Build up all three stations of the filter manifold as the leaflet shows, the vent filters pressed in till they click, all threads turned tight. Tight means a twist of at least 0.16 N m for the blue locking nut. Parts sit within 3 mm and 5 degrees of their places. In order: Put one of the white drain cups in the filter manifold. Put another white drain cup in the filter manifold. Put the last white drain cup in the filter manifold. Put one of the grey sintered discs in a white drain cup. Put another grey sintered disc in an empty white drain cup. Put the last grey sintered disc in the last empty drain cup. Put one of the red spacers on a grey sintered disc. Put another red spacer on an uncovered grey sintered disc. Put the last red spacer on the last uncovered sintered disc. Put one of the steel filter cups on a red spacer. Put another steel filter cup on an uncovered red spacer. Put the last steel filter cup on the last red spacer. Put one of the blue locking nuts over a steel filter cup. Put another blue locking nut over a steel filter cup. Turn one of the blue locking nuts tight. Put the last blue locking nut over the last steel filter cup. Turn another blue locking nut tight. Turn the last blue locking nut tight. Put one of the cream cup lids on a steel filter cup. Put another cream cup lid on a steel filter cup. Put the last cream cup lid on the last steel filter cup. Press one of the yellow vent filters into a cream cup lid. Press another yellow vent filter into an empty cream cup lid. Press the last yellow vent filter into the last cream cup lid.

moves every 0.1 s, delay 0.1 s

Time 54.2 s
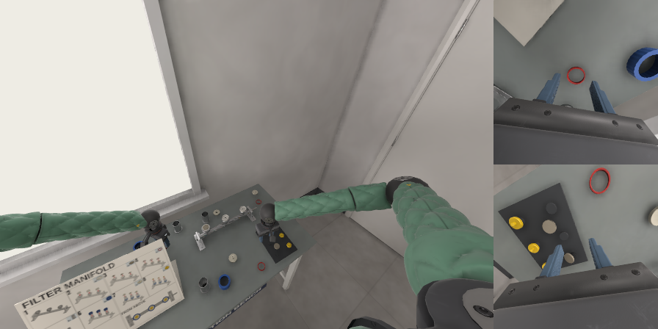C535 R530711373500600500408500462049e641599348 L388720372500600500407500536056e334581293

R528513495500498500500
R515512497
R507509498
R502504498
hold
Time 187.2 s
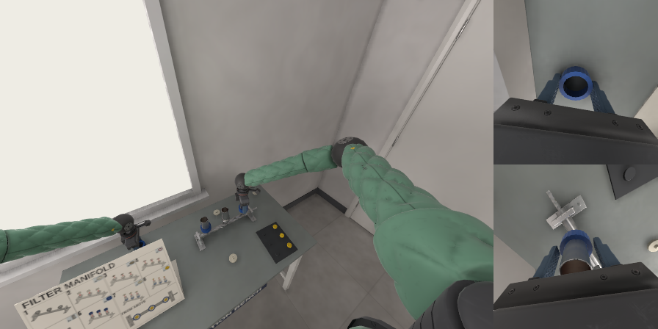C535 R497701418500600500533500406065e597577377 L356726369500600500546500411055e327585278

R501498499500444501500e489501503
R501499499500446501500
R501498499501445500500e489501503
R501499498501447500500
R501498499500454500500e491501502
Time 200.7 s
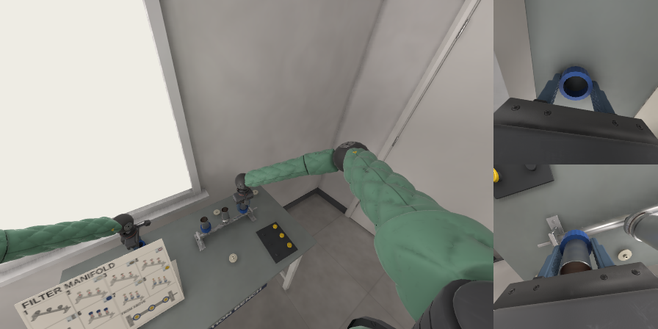C535 R497702417500600499407500463054e599581376 L356725369500600500546500411055e327585278

R501498500501554500500
R501498500500554500500e495511499
R501498500500556500500
R501497500500555500500e495510499
R501497500500555500500
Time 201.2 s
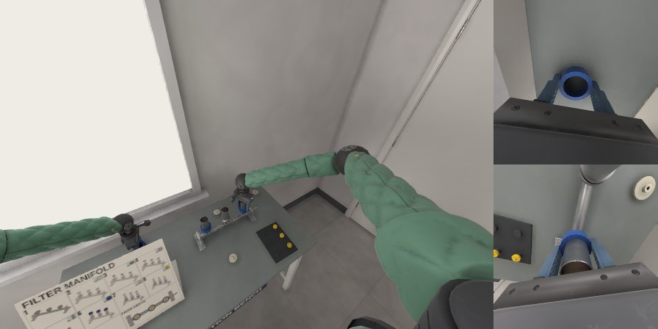C535 R497702417499600500421500561054e601585374 L356725369500600500546500411055e327585278

R502497500500553499500e495509499
R502497500500544499500
R502497500500533500500
R502497500500519500500
hold
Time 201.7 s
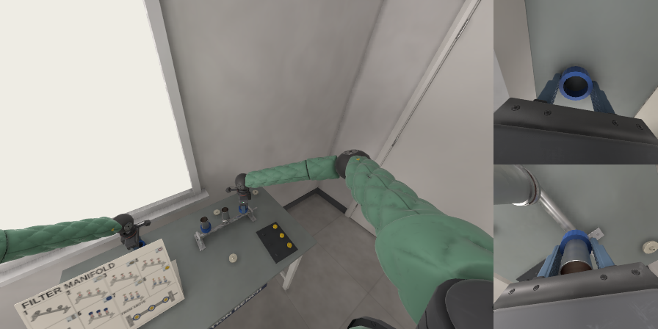C535 R497702417500600500496500600054e602589373 L356725369500600500546500411055e327585278

hold
R502497500500499500511
hold
hold
R502496499500498500500
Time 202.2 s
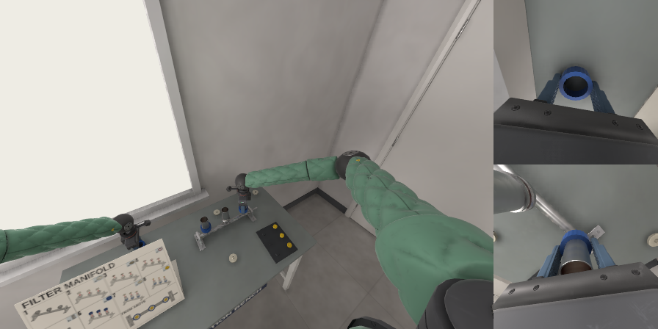C535 R497701418500600500502500600065e603589373 L356725369500600500546500411055e327585278

R502493498e492499503
R501487499500498500500e492496504
R501485500e494496503
R501488499500499500472
R501493498500498500500
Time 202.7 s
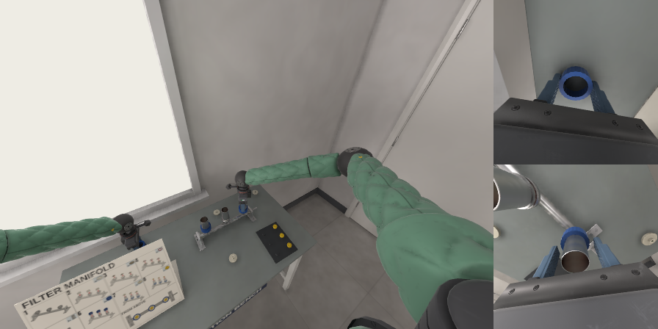C535 R497697418500600500499500600065e603586373 L356726369500600500546500411055e327585278

hold
hold
R501499499500499500500
hold
R502499499500499500509
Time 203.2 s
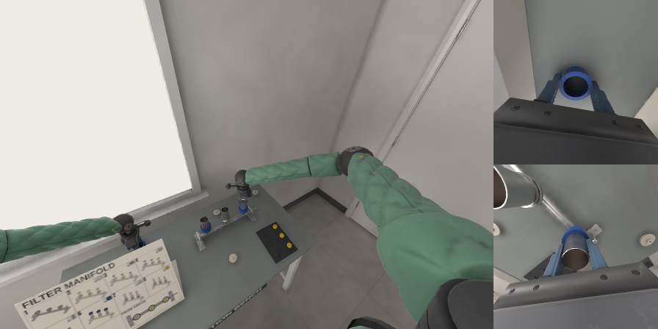C535 R497696418500600500497500600040e604585373 L356726369500600500546500411055e327585278

hold
R501499499500496500500
R501498499500478500500
R501498499500459500500e490497504
R501498500500451500500
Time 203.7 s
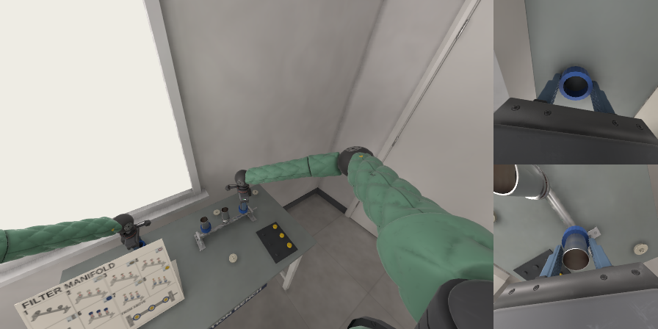C535 R497696417500600500474500596049e603585373 L356726369500600500546500411055e327585278

R501498500500448500500e489497504
R502499499500448500500
R501498499500448500500e489498504
R501499499500448500500
R501498499500453500489e489498504
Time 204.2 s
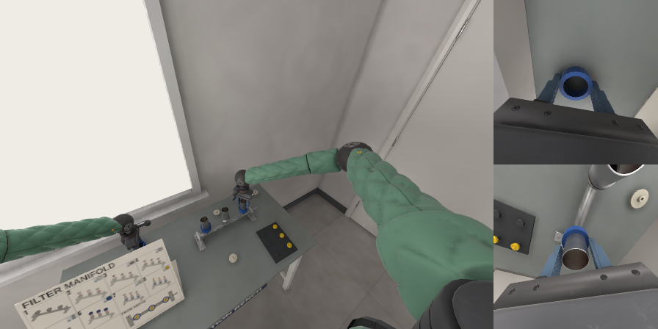C535 R497696418500600500403500522049e602580375 L356726369500600500546500411055e327585278

R502499499500470500500
R501498499500489500500
R501499499500498500497
R501499499500499500525
hold
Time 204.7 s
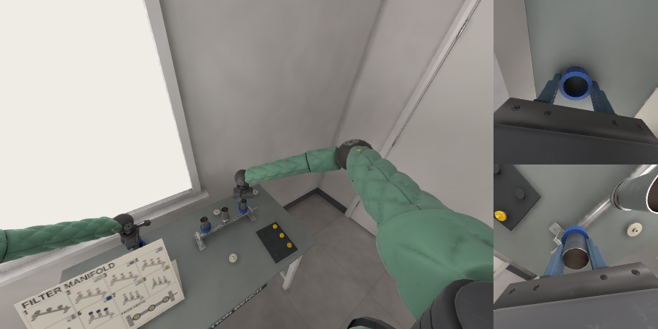C535 R497695418500600500400500495046e601579375 L356725369500600500546500411055e327585278

hold
R501499499500499500500
R501500499
R502505499500499500500
R502511499
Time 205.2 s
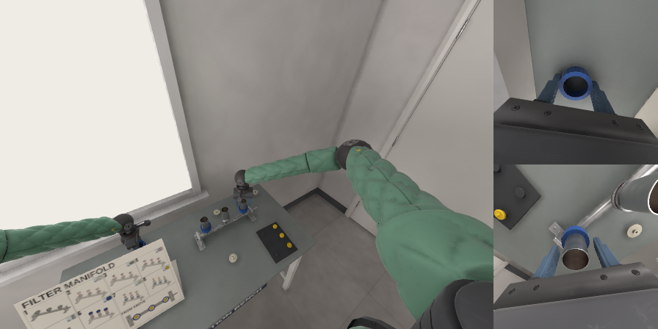C535 R497697418500600500400500493065e601580375 L356725369500600500546500411055e327585278

R501512499500499500500
R501510499500499500484
R501504500
hold
R501498499501501501500
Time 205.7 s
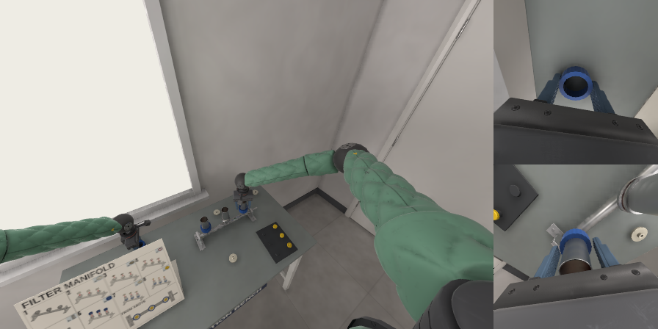C535 R497701418500600500400500492055e599583375 L356725369500600500546500411055e327585278

R501498499500503501500
R501498499500510500500
R501498499500517500500e492506501
R501498499500521501490
R501498499500521501500
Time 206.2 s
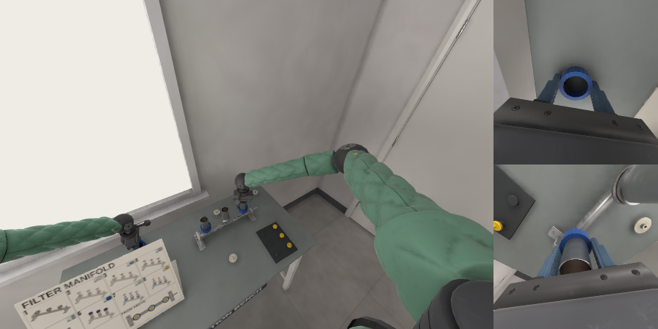C535 R497701418500600500401500514055e600583375 L356726369500600500546500411055e327585278

R501499498500514500500
hold
hold
hold
hold
R501498499500504500512 L501490499500499501500
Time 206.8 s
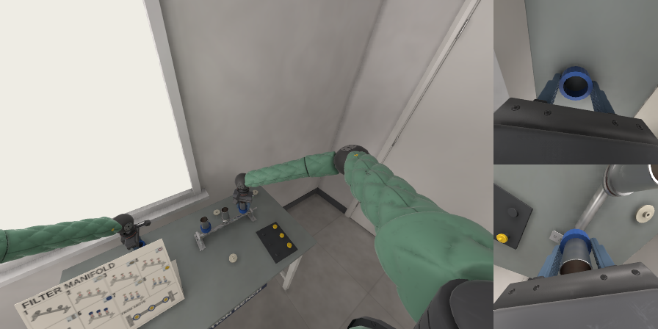C535 R497701418500600500403500522055e600584375 L356726369500600500546500411055e327585278

L502481499500496501500
R501497499e492501502 L504468500500490500500
R502496499 L508458501500485500500
R501490500 L514454502500482500500
R502483499 L521456504500481500500e501484508
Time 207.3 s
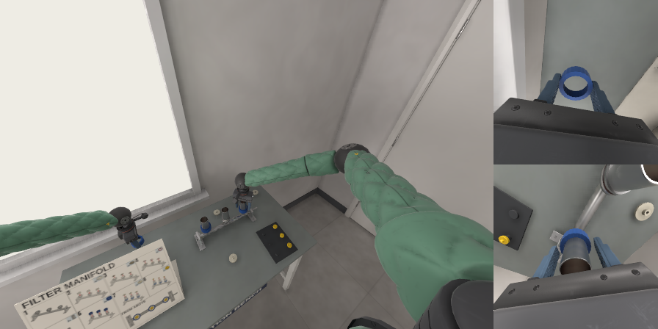C535 R497700417500600500403500525067e600583375 L358711370500600500560501420055e324579275

R502471499 L528461507499481500500
R502462500e500484503 L534466509499481500500
R502463502500499500500 L540473510500481500500
R503471505500498500493 L543477511500481500500
R507489514500496500500 L544484510500482500500
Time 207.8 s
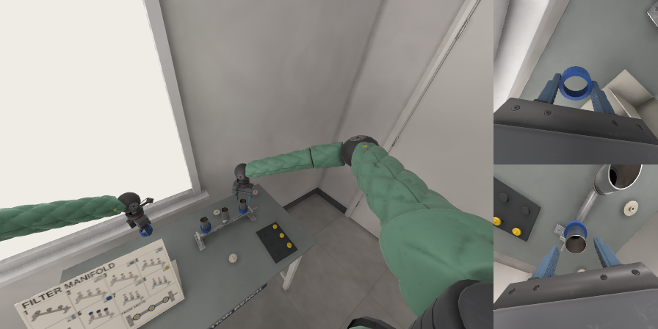C535 R497684418500600500403500525067e604575375 L375693375500600500585500447055e324571278

R512502528500493500500 L546487512500482500500
R516514537500490500500 L546490513500481500500e521504533
R517520542500489500500 L547491512500481500500e522504533
R518523543500489500500e477518504 L547490511500482500500e523505532
R518522543501489500500e476520503 L546490511500482500500
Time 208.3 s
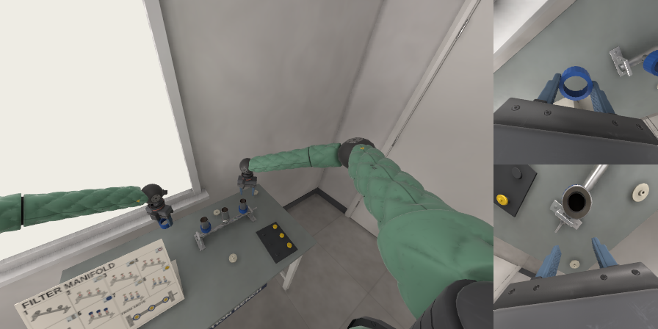C535 R505691439500600499400500507060e600579375 L402687382500600499599500483055e334571294

R517520542501489500500e472523503 L544489511501481500500
R518522542501488500500e468527503 L546489510501481500500
R518523542501489500500e462528503 L545490511500482500500
R517524541501489500500 L545490511500482500500
R514523537501489500500 L544490511500481500500
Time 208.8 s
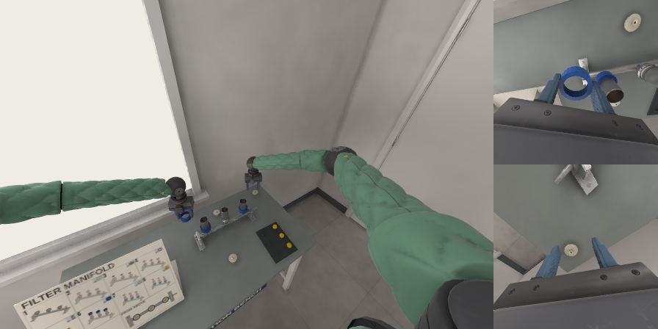C535 R513703460500600499401500488060e591587376 L424683388499600500599501515055e343572305

R513524531501491500500 L545491511500481500500
R509520520501493500500 L545491511500482500500
R505515510501495500500 L545490511501482500500e534508528
R502508502 L544490510501481500500e534505527
R501502500501499499500 L546490511500481499500e537507527
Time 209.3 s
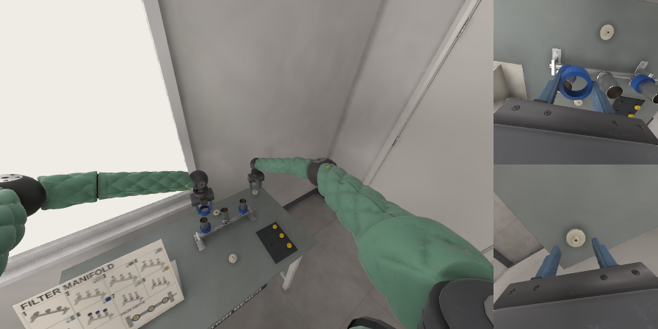C535 R518715473499600499403499474060e577599374 L452678395499600500585501552055e361574320

R500499499 L544493510500482500500
L541496510501483500500
L530503507501487500500
L518506505500491500500
L509506501500494499500
